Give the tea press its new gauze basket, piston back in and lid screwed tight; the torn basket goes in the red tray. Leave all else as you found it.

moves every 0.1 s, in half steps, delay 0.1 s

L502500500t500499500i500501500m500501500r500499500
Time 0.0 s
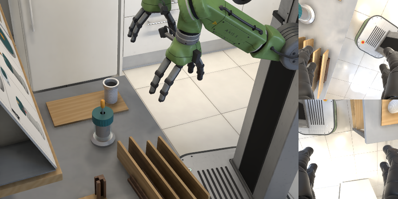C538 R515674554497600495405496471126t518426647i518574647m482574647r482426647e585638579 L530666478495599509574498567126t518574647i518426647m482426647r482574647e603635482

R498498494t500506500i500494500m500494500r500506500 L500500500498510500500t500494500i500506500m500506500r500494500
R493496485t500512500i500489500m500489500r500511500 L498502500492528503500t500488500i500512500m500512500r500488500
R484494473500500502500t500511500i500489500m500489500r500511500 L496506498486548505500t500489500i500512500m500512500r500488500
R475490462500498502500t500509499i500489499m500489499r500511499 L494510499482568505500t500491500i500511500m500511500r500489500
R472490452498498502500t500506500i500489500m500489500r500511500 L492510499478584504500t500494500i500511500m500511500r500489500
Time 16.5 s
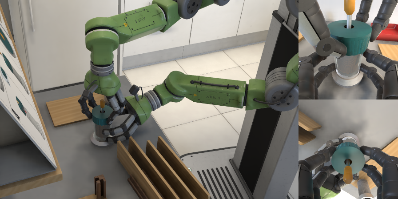C538 R480690470500600500407500536042t519471646i518529646m482528646r482472646e532627527 L480704470417530453451500587043t519529646i518470646m482470646r482529646e606669481

hold
Rt499521493i501469488m501470488r501529489
Rt500507499i500489498m500489498r500511498
Rt500499500i500500501m500501500r500499500
Rt500499500i500501500r500499500
Rt500499500i500501500m500501500r500499500
Rt500498500i500502500m500501500r500499500
Rt500495500i500505500m500506500r500494500
Rt500493500i500506500m500508500r500492500
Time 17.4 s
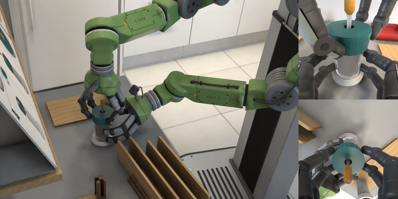C538 R480690469500600500406500535050t519467646i518533647m482532647r482468647e532627527 L480704470417529453451500587043t519529646i518470646m482470646r482529646e606669481

Rt499496500m500508500
Ri500502500m500504500r500497500
R500500502500508500500m500501500
R500500504500548500500m500499500
R502498504500592500500
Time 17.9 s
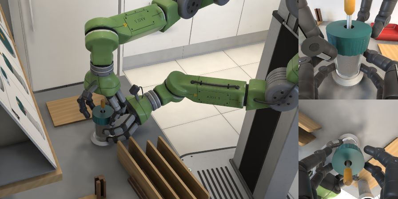C538 R479690469500600500409500542059t518463646i518537647m482539647r482462646e532627526 L481704470417529453451500587043t519529646i518470646m482470646r482529646e606669481

R502500504500612500500
R502498502500616500500
R500498502500616500500
R500498502500616502500
R502498502500618500500
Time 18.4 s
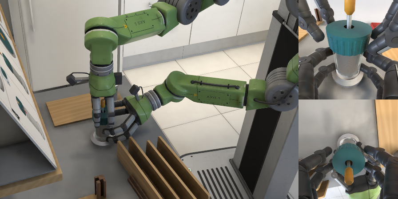C538 R479690469500600500493500600059t518463646i518537647m482538647r482462646e531631526 L481704470417529453451500587043t519529646i518470646m482470646r482529646e606669481

R502498502500618500500
R502498502500616500500
R502498502500616500500
R500498502500616500500
R502498502500616500500 Lt500474489i501539482m501539484r501463485
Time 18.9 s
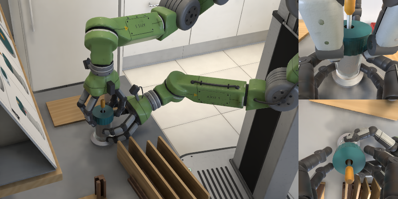C538 R479690469500600500592500540059t518463646i518537647m482538647r482462646e531636526 L481704470417529453451500587043t519529646i518470646m482470646r482529646e606669481

R502500502500618500500 Li501539482m501539484r501463485
R502498502500618500500 Li501539483m501539484r501463486
R500498502500616500500
R502498502500616500500t500502500i500498500m500497500r500503500
R502500502500616500500t500504500i500494499m500494499r500506499
